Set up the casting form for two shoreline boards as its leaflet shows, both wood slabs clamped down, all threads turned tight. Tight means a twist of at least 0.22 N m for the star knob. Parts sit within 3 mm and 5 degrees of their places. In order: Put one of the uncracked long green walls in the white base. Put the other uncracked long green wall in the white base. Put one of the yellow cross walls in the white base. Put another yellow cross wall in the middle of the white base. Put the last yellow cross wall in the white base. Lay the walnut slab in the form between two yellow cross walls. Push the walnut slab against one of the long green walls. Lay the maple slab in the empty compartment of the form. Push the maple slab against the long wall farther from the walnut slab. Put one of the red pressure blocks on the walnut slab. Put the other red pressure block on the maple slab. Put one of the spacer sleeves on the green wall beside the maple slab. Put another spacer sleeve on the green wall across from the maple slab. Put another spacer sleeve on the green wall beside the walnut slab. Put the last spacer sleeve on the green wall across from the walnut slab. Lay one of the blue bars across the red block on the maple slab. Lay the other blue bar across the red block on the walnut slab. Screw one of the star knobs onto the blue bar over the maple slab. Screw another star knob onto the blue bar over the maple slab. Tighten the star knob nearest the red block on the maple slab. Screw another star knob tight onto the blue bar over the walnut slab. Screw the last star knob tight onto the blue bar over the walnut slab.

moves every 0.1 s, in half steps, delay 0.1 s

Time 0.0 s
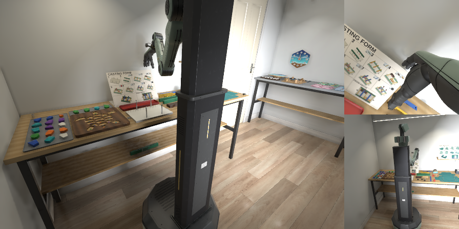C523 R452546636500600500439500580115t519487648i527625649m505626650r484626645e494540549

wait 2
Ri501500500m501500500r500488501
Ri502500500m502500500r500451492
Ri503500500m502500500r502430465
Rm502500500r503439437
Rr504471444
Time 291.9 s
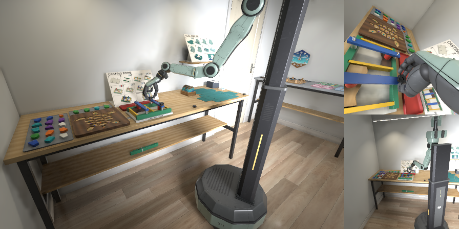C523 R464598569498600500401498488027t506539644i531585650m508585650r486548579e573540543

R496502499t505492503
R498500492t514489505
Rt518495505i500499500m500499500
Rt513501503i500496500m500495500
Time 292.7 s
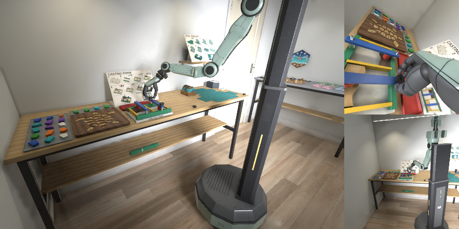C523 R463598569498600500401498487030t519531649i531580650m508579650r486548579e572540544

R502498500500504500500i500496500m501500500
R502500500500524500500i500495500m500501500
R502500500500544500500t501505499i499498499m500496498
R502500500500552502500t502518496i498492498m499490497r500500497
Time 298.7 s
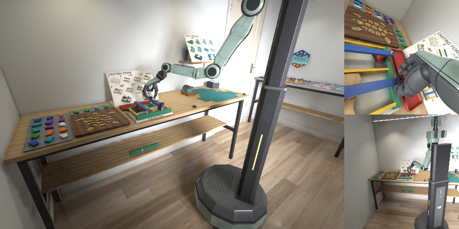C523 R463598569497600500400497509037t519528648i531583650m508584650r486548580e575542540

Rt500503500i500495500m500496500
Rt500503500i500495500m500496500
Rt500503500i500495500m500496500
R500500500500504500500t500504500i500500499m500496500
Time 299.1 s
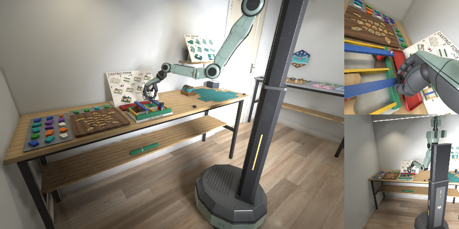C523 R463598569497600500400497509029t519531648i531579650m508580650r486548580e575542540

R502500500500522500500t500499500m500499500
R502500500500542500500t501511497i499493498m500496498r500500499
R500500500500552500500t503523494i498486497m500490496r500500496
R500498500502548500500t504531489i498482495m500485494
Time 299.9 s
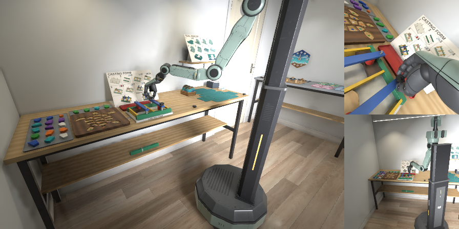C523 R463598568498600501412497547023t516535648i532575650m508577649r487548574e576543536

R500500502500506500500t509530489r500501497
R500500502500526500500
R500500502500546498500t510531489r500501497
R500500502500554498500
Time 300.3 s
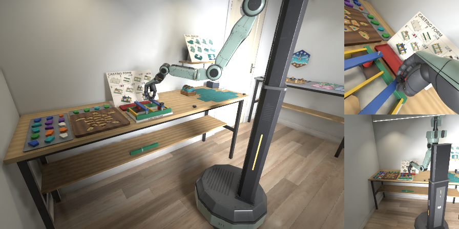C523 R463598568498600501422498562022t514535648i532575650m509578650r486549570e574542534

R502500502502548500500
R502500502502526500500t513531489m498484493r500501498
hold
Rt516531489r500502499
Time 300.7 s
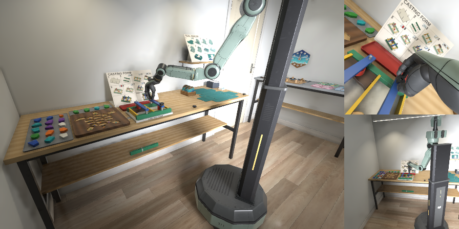C523 R462598568498600502436497577022t513535648i532574650m508578650r486551568e571541532

hold
Rt510519495i497491497m500490496r500501500
R502498502t501503500i499498500m500498500r500499500
Rt499500500i499500500m500501500
Rt500499500i500501500m500501500
hold
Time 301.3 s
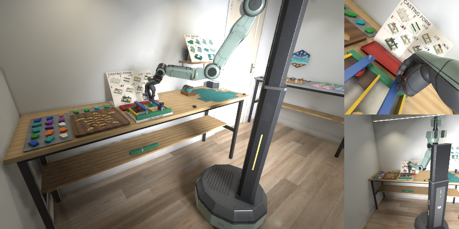C523 R462598569498600503437497577025t513533648i532576651m507578650r486551568e571541532

Rt500500499i500500499m500501500
Rt500497499i500503499m500504500
R500498500t503493500i499509499m500507500r500498505
Rt505491501i499513499m501509500r500497507
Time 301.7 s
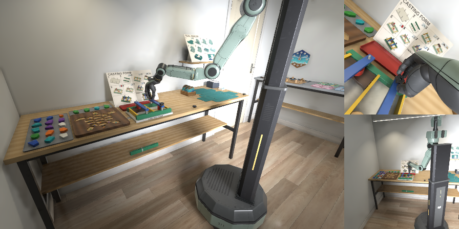C523 R463598569498600503437497578028t513532647i533578650m507580650r486551568e571541532

Rt505494501i498509500m501506500r500498509
R502492498i499503501r500499507
R503474495498498500500t502500501r500500505
R508460488500490500500t501500500
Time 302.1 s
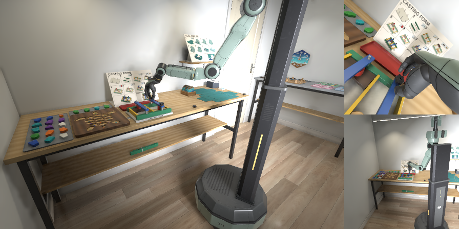C523 R463596568498600502437497577046t518524648i531589650m508588650r487548578e572541532

R516458478500478500500i500499500
R524466467500468500500
R526478464500464500500
R526490464500466498500
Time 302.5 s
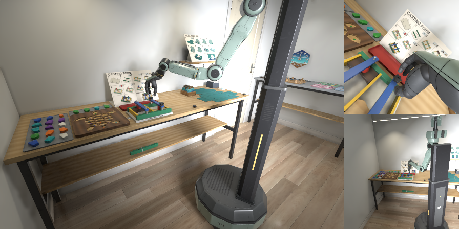C523 R466589564498600502426497567045t519524648i531588650m508588650r486548579e577543532

R526498464500466498500
R524504465498464500500
R524506465498466500500
R526506464498466500500
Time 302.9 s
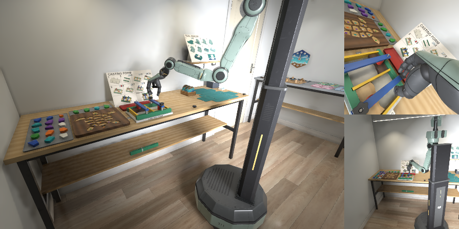C523 R472588556498600502410497544045t519524648i531588650m508588650r486548579e586547531

R526506464498464500500
R526508464500466500500
R524508465500466500500
R526510464498466498500
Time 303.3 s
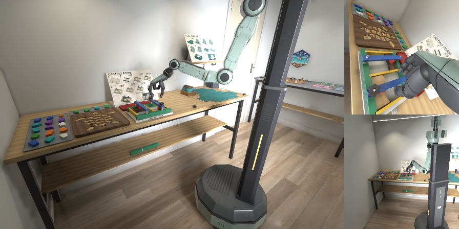C523 R478589548497600501402497518045t519524648i531588650m508589650r486548579e593549530

R526510464498466498500
R526514464500464500500
R524516465500466500500
R522522467498468498500
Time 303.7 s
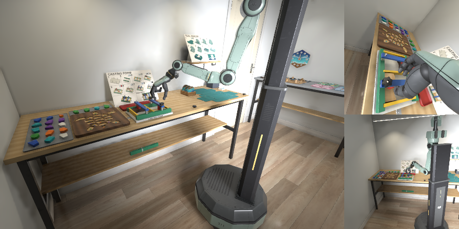C523 R483591539497600501400497491045t519524648i531588650m508589650r486548579e597550529

R517532474498476498500
R511530484500484500500
R505516493
hold
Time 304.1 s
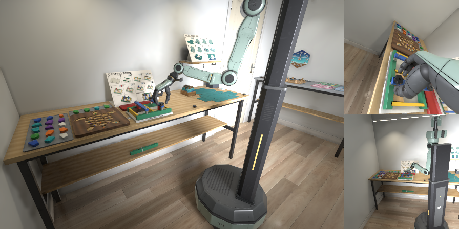C523 R487598533497600500404498472045t519524648i531588650m508588650r486548579e600550529

hold
Ri500498500m500498500
R500502500t501504501i500494500m500495500
Rm500494500
Rt501504500i500494500m500494500
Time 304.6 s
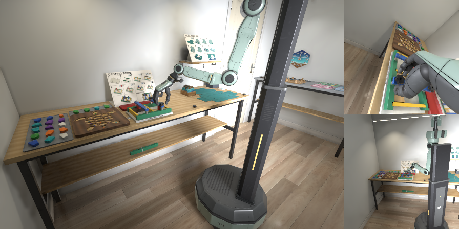C523 R487598533497600500404497472040t519525649i531585650m508585650r486548579e600550529

Rt500506500i500494500m500494500
Rt500506500i500494500m500494500
Ri500494500m500494500
R500500500500504500500t500502500i500499500m500499500
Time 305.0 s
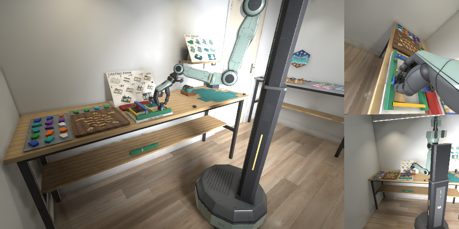C523 R487598533497600500404497472028t520531649i531579651m508579651r486548579e600550529

R502500500500522500500t501512497i499493498m500494497r500500499
R502500500500542500500t502525492i498488496m499489495r500500497
R502500500500552500500t504533488i497483494m499484493r500500496
R500500500500554500500
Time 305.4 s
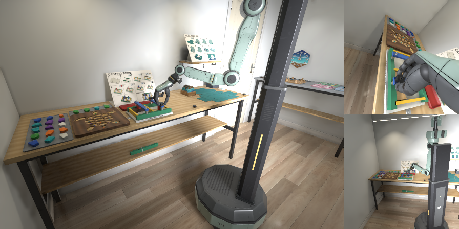C523 R487598533498600500400498499023t517535648i531576650m508578650r486548577e604551527

R500498502500554500500t507531489i497482494m499482493r500500497
R500498502500554500500t510531489i497484495r500500497
R501498504500554500500t513530489r500500497
R501498504502548500500t516531489m499481492r500501497
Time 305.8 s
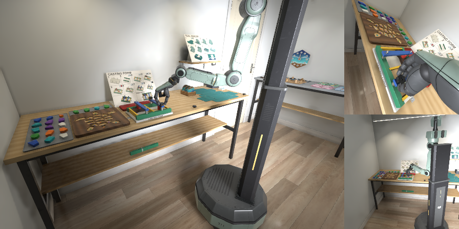C523 R487598533498600500406498533022t511535648i532574650m508578650r487548573e604551525

R501498504502528500500r500501497
hold
Rt518531489r500501497
hold
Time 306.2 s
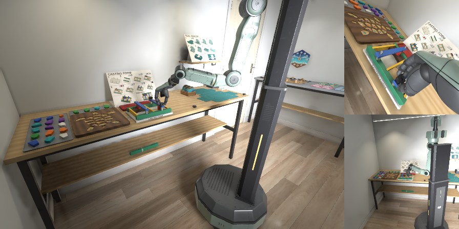C523 R487598533497600501412497548022t511535648i532574650m508578650r486549570e603551524

Rt513521494i497490497m499487495r500501499
R503498504t503505499i499497499m500497499r500500501
Rt499500500i500501500m500501500r500499502
Rt499499500
R502498502m500501500
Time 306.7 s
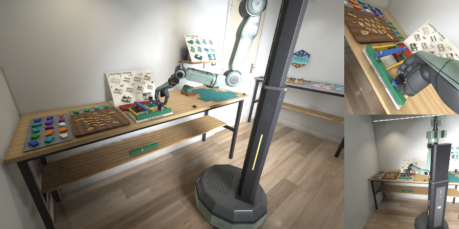C523 R487598533498600502413497549025t511533648i532577650m508579650r486549570e603551525

Rt500499500i499500500m500502500
Rt500497500i499502499m500504500
Rt504493500i499507499m500507500r500500504
R500498500t506491501i499512499m500509500r500499506
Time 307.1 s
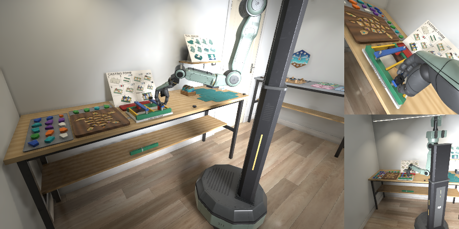C523 R487598533498600502413497549030t511532648i532579650m508582650r486549570e603551525

Rt507493501i499510500m500506500r500499507
R500494500i499504500m500502499r500500505
R502478502t503499500r500500503
R512462508500494500500r500500502
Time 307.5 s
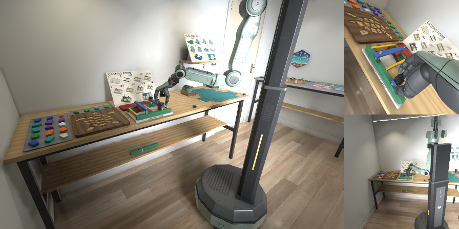C523 R487597533498600502413497549046t518524649i531589650m508589650r487548577e603551524

R533460522500482500500
R552468535500474500500
R561488539500470500500
R563506541500466500500
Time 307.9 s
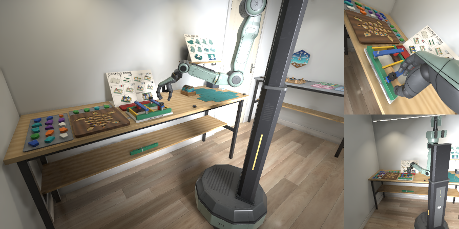C523 R494589538498600501408497538045t519524649i530588650m508588649r487548579e609551525

R563518543500466498500
R561522543500468498500
R563522541500468500500
R563522541500466500500
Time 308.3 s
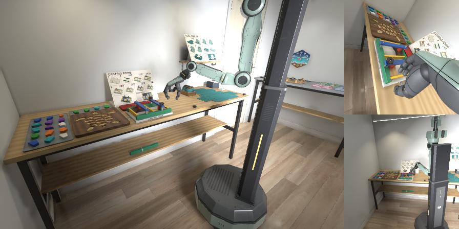C523 R510593548498600500401498510045t519524649i530588650m508588649r487548579e623551522

R563522541500466498500
R563522541502466498500
R561522541502466500500
R561522541500466500500
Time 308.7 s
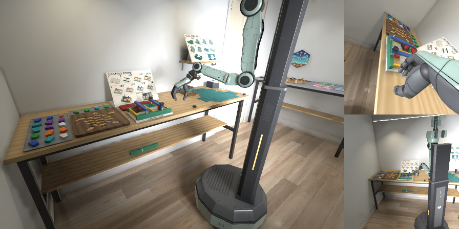C523 R522597556497600500401497487045t519524649i530588650m508588649r487548579e625551519

R563522543500466498500
R563522543502468498500
R563524541502468498500
R561524541501466496500
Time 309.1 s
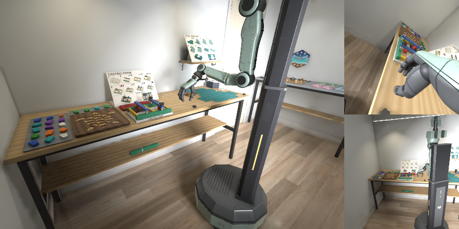C523 R538602566496600499409496460045t519524649i530588650m508588649r487548579e621551519

R561526543501466496500
R557528540501468496500
R542526528499478496500
R526522517499486496500
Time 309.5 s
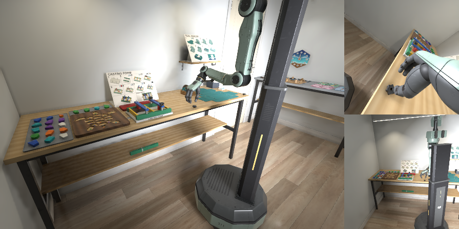C523 R550607574496600499420496440045t519524649i530588650m508588649r487548579e617552524

R512514508501492496500
R505506503
hold
hold
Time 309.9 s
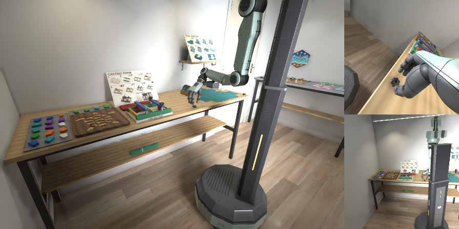C523 R554610577498600498424497435045t519524649i530588650m508588649r487548579e616552526

hold
R500518500t500502500i500499500m500498500
R500536500t500505500i500496500m500496500
R500534500
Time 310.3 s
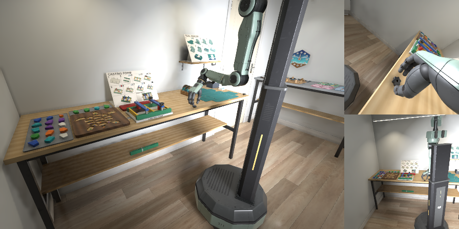C523 R554615577498600498424498435042t519526649i530587650m508586649r487548579e616552527

R500526500t500504500i500496500m500496500
R500516500t500504500i500497500m500496500
R500510500t500504500i500496500m500496500
Rt500504500m500496500
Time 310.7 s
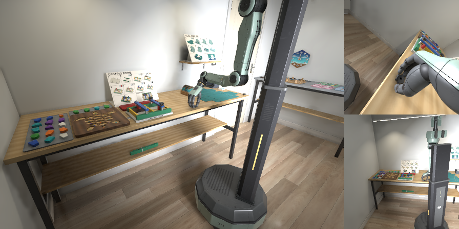C523 R554618577498600498424498435033t519530649i530583650m508582649r487548579e615551527

Rt500504500i500497500m500496500
Rt500504500i500497500m500496500
Rt500499500i500496500m500501500
Rt501506499i500499500m500498500
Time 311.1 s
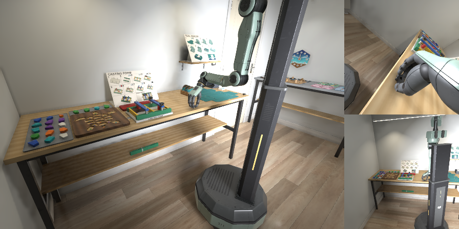C523 R554619577498600499424498435028t519532649i531580650m508579650r487548579e615551527

R498498498t502517495i499494498m500493497r500501498
R491482498t503528491i499490497m500488495r500500496
R481464496500502500500t502521493i499491497m500490496
R451458489t501520494i499489497r500500497
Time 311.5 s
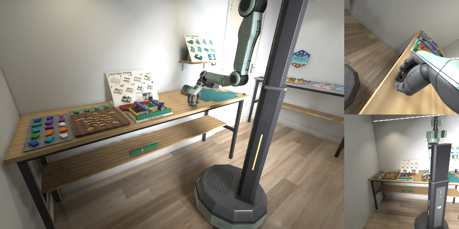C523 R552616577499600499424498435025t520535648i531580650m508578649r487548577e615552527

R423458482500504500500t501520494m499490496r500500497
R406464480500506500500t501522493i498488497m499489496r500500497
R400472479500506502500t502525492i498487497m499487496r500501497
R398478479500506502500t502528491i498485496m500486495r500501497
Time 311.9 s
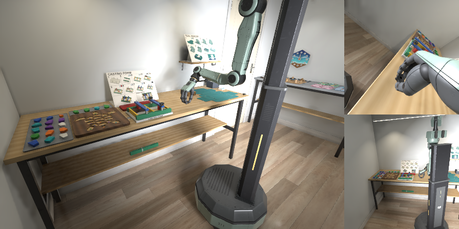C523 R535607573499600499422499438024t520535648i531580650m507578649r487548573e612551530

R400480479498506502500r500501497
R400478479498506502500t502528490r500501497
R400478479500506502500
R400480479500506502500
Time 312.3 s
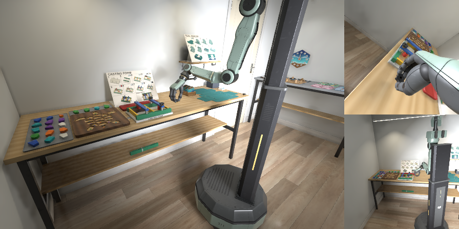C523 R513603568499600499419499441024t520536648i532579650m508578650r486550569e603550536

R398480477498506502500r500502498
R398478479498506502500
R398478479500506502500
R398478479500506502500
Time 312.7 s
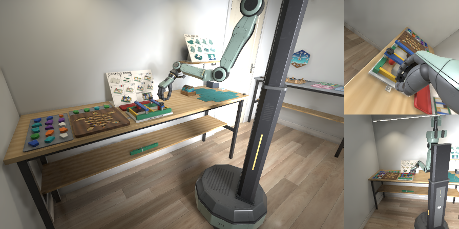C523 R487597562499600499416499445024t520536648i532579650m508578650r486552567e585545542

R400478479500506502500
R400478479500506502500
R398478479500506502500
R398478479500506502500
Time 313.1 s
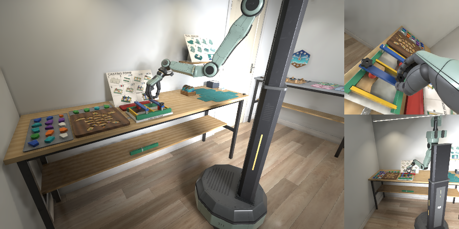C523 R468593558499600499414499449024t520536648i532579650m508578650r486552567e573540544

R400480479501506504500
R409486481501506504500
R417492484500506502500
R433504489
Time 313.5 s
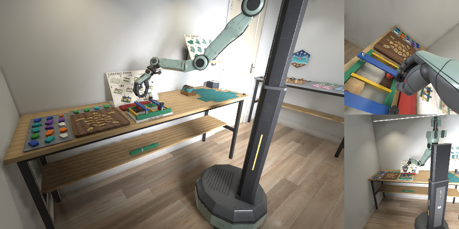C523 R446590553499600499412498452024t520536648i532579650m508578650r486552567e555528546

R456518492500502502500
R477520496
R490512502
R496504503
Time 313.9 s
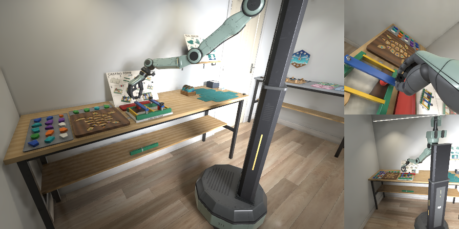C523 R437593551499600499412498453024t520536648i532579650m508578650r486552567e544518546

hold
hold
hold
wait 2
Ri497485495
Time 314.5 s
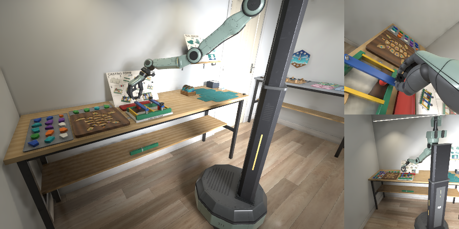C523 R437593551498600499411498454024t520536648i532579650m508578650r486552567e543517547

hold
hold
R500498500e506520497
Re507532497
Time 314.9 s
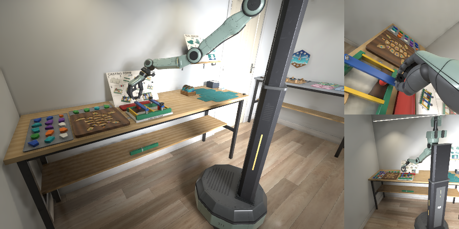C523 R437593551498600499411498454024t520536648i531579650m508578650r486552567e544519546

Re507534497
Re506532497
Re504538497
Re504540499
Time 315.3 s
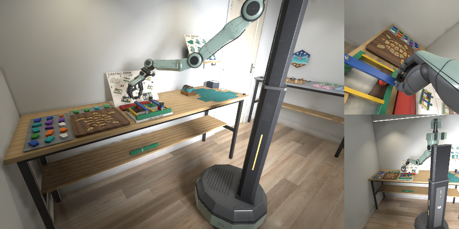C523 R437593551498600499411498454024t520536648i531579650m508578650r486552567e545525546

Re504540499
Re502540500
Re500540500
Re500540500
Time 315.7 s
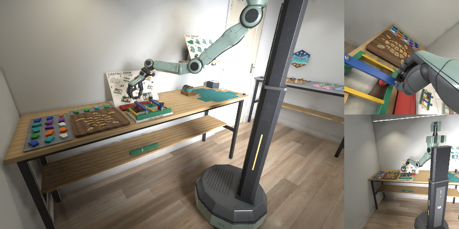C523 R437593551498600499411498454024t520536648i531579650m508578650r486552567e545534546

Re498538500
Re498538500
Re496538501
Re496538501
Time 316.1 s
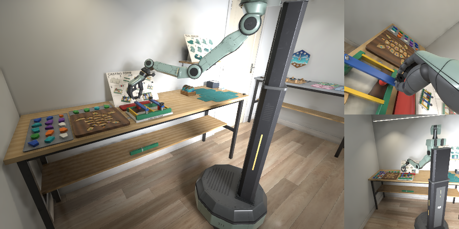C523 R437593551498600499411498454024t520536648i531579650m508578650r486552567e545543546

Re494534501
R500500500e494530501
Re496526501
Re496522501
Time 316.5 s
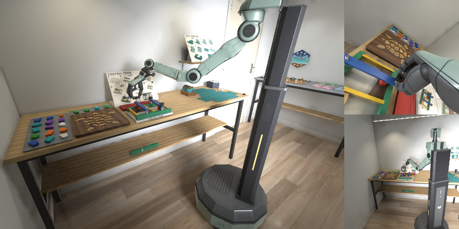C523 R437593551498600499411498454024t520536648i531579650m508578650r486552567e544551546

R500500500e496518501
Re496514501
hold
Re498508500
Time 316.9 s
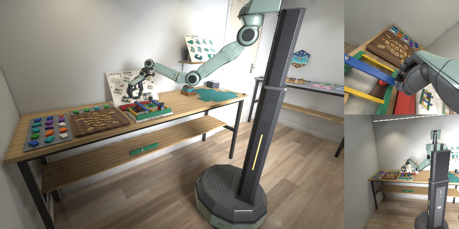C523 R437593551498600499411498454024t520536648i531579650m508578650r486552567e543556547

hold
R500502500
hold
Rt503527491i497484495
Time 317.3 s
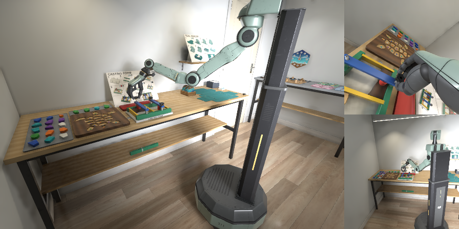C523 R437593551498600499411498454024t520536648i531579650m508578650r486552567e543556547

hold
hold
R502502500
R502502502
